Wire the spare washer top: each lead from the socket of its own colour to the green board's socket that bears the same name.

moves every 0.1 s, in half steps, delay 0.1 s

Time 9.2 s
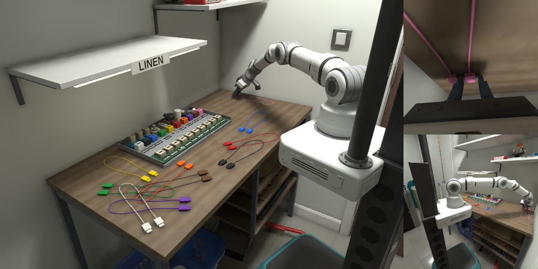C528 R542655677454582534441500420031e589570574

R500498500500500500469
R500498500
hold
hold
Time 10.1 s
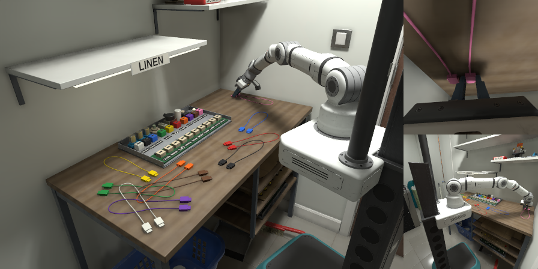C528 R542652677454582534440500420021e589566574

R445452463478524526500
R435462457468536535500
R437472457463544541500
R444478461460546544500
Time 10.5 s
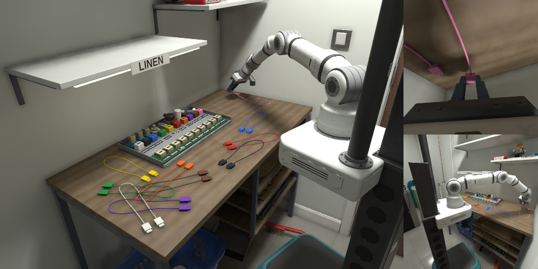C528 R530643670443576531428472436021e586555571

R447480462457546542500
R453484463457546540500
R457484464456546538500
R459486463454546539500
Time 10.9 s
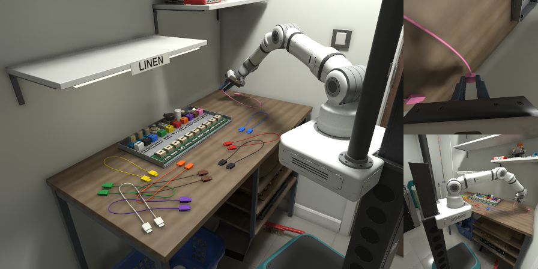C528 R520639663433567530426439472021e584550570

R459486463454546537500
R461490463453546535500
R463488462453546535500
R465490462453546533500
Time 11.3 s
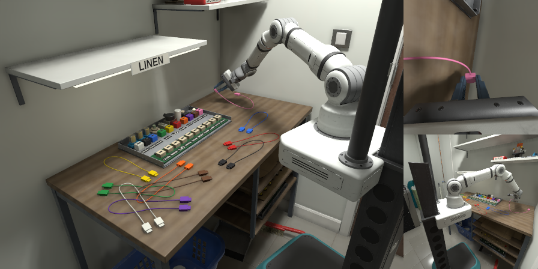C528 R512637655426558533445419520021e580545567

R467490461451546534500
R466492457451546534500
R467492455450546532500
R467494453450546532500
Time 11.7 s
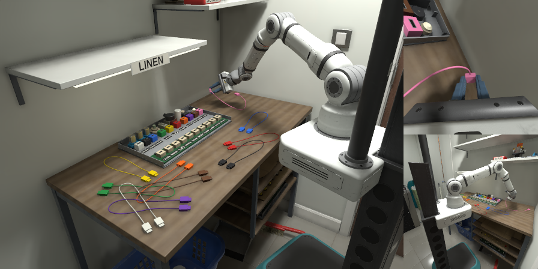C528 R503635645424551540486427567021e574537561

R468494450450546532500
R469494444450546532500
R467494438452546529500
R467496428452546529500
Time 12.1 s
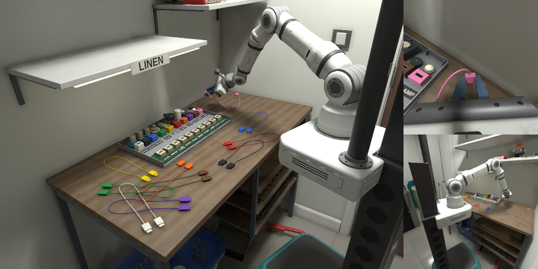C528 R497633635427550546523454586021e569532557

R466496420451544527500
R473498414458534519500
R480504418470522512500
R491516442483510505500
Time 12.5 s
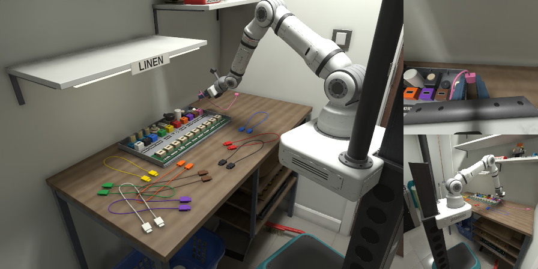C528 R490633618432553550555492583021e561525547

R500526469491500498500
R503520489
hold
R500500500500500500500
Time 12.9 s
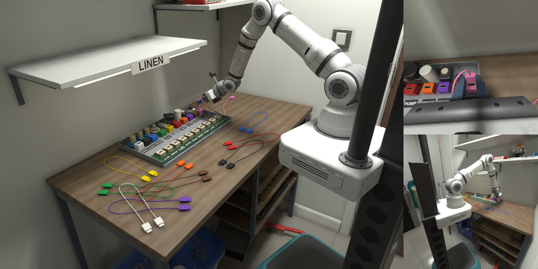C528 R489637610433557548558500581021e558524545

hold
R500500500
hold
hold
R499500498
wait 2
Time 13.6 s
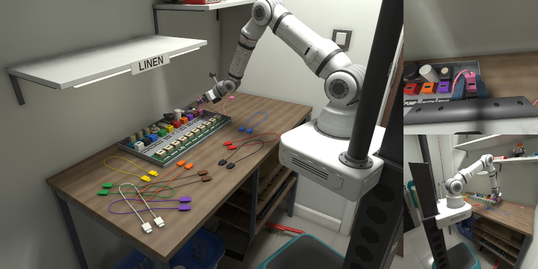C528 R489637610433557548558500581021e558524544

hold
R497510503500502500500
R495522505500504500500
R495526503
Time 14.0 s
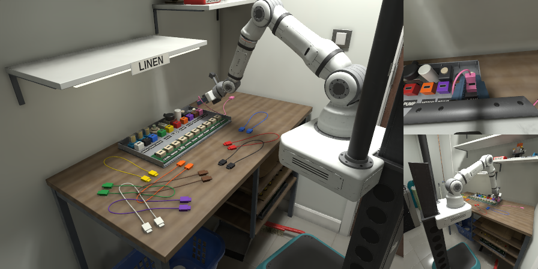C528 R489640610434557549560500580021e557526545

R498520501
R502516499
R502516499
R500520500
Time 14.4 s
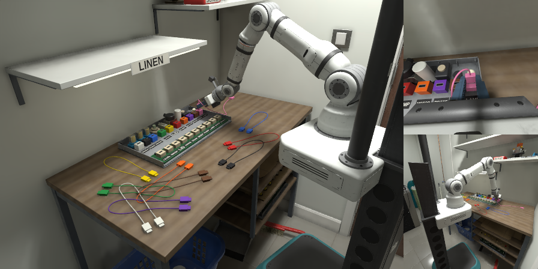C528 R488643610434556550560500580021e556529546

R500524500
R500530500
R500532500
R500530500
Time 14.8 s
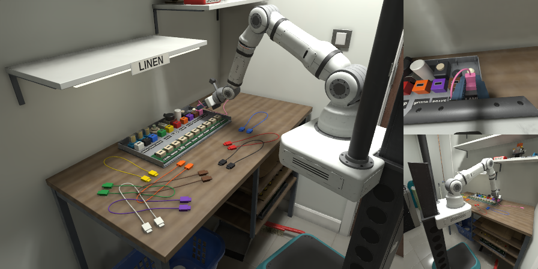C528 R489645610432554550560500580021e556532547

R500528500
R500516500
R500502500
R500500500
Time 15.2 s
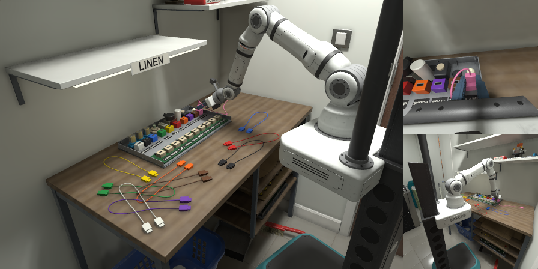C528 R489645610433554550560500580020e556531547

hold
R499500498
hold
R499500498500500500510
hold
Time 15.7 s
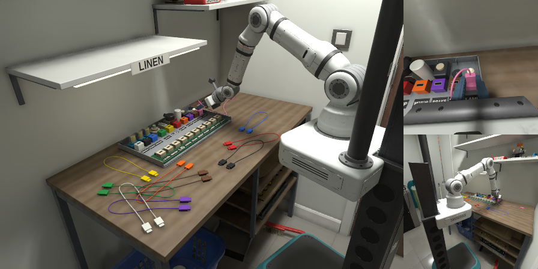C528 R488645610434556550560500580021e556530547

hold
hold
R502496499
R513484493498500499500
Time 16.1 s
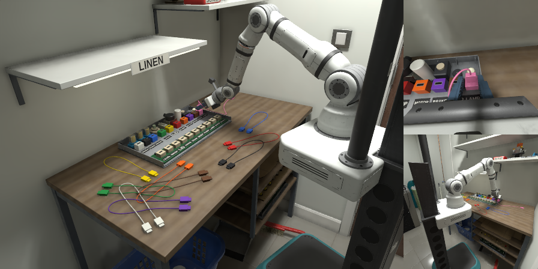C528 R488644610434556550560500580030e556530547

R526470483498502499500
R538448473498502499500
R539430469
R524404481505502503500
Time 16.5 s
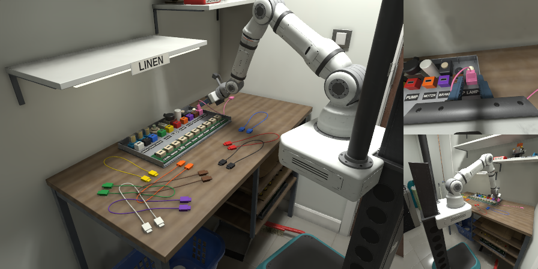C528 R494636606435558549561501580030e559523544

R502386499510502508500
R481380515514500513500
R469384525516498512500
R469394525516498512500
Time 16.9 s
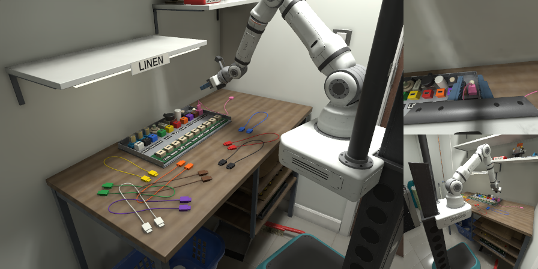C528 R494612606432549554561498579030e566508535

R474410519513498511500
R483432513510498508500
R488452509506500507500
R493476504503500503500
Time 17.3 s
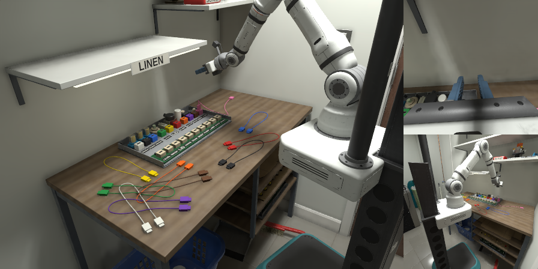C528 R489594610428539557560495580030e570501530

hold
hold
hold
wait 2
R500508500e500508500
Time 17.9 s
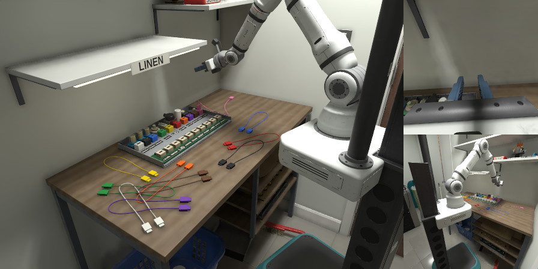C528 R488593610428538557560495580030e570501529

R500522500e500522500
R500536500e500536500
R500546500e499544502
R500552500e497548505
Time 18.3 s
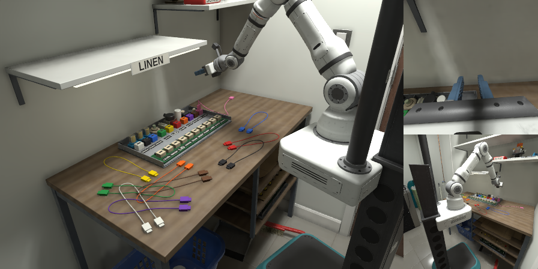C528 R488600610428538557560495580030e569508530

R500546500e499544502
R500542500e500542500
R502538499e500542500
R500540500e500542500
